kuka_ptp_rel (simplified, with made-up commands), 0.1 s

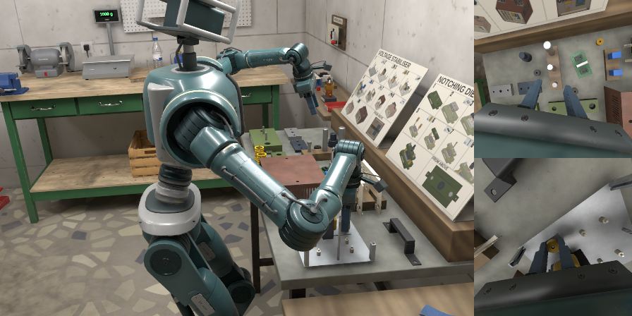R joints 51 39 -60 109 -118 102 81, 417 -164 880, 0 0 -100, -37 -93 0, 21. L joints 95 74 -83 118 -101 90 23, 444 349 1056, 33 10 -94, -32 -92 -21, 44. Torso joints 415. Base. Camera 86 -1200 1524, 4 92 -38, 100 -6 -4

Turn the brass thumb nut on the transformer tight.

R: PTP_REL {A1 0.64, A2 0.06, A3 -0.90, A4 -0.44, A5 0.52, A6 -0.34, A7 3.52}
R: GRIP(15.0)
L: PTP_REL {A1 -0.13, A2 0.02, A3 -0.09, A4 0.02, A5 -0.12, A6 -0.17, A7 0.03}
SET_torso({t1 1.2})
